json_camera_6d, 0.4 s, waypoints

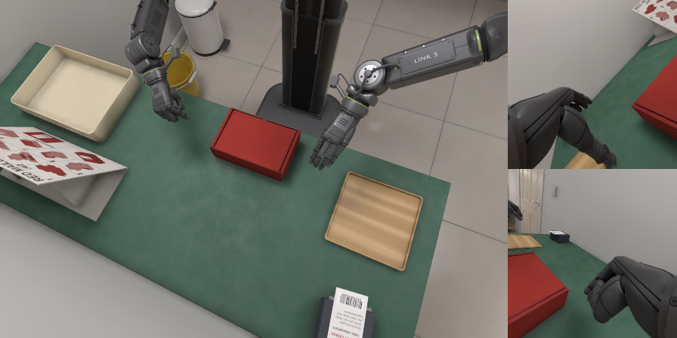R -196 -149 839, 52 50 69, -4 82 -56, 0, tips 17 37 68, 15 41 105, 5 37 62, -9 34 56, -19 33 50. L 176 -47 751, -13 59 79, 60 -59 54, 81, tips 13 10 103, 18 -89 104, 3 -90 105, -11 -90 103, -24 -88 86. Base. Camera 869, -9 -35 -93
{"right": {"position": [-0.196, -0.149, 0.839], "rotation": [0.854, -0.264, -0.449, -0.042, 0.824, -0.564], "gripper": 0.000, "thumb": [0.017, 0.037, 0.068], "index": [0.015, 0.041, 0.105], "middle": [0.005, 0.037, 0.062], "ring": [-0.009, 0.034, 0.056], "little": [-0.019, 0.033, 0.050]}, "left": {"position": [0.176, -0.047, 0.751], "rotation": [-0.792, -0.543, 0.277, 0.596, -0.594, 0.540], "gripper": 0.081, "thumb": [0.013, 0.010, 0.103], "index": [0.018, -0.089, 0.104], "middle": [0.003, -0.090, 0.105], "ring": [-0.011, -0.090, 0.103], "little": [-0.024, -0.088, 0.086]}, "base": [0.000, 0.000, 0.000]}

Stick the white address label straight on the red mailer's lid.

{"right": {"position": [-0.171, -0.159, 0.829], "rotation": [0.860, -0.484, -0.160, 0.263, 0.690, -0.674], "gripper": 0.000, "thumb": [0.018, 0.037, 0.068], "index": [0.015, 0.040, 0.105], "middle": [0.005, 0.036, 0.062], "ring": [-0.008, 0.034, 0.056], "little": [-0.019, 0.033, 0.050]}, "left": {"position": [0.227, -0.019, 0.731], "rotation": [-0.778, -0.557, 0.289, 0.603, -0.534, 0.592], "gripper": 0.081, "thumb": [0.013, 0.010, 0.103], "index": [0.018, -0.089, 0.104], "middle": [0.004, -0.089, 0.105], "ring": [-0.011, -0.090, 0.102], "little": [-0.024, -0.088, 0.086]}, "base": [0.000, 0.000, 0.000]}
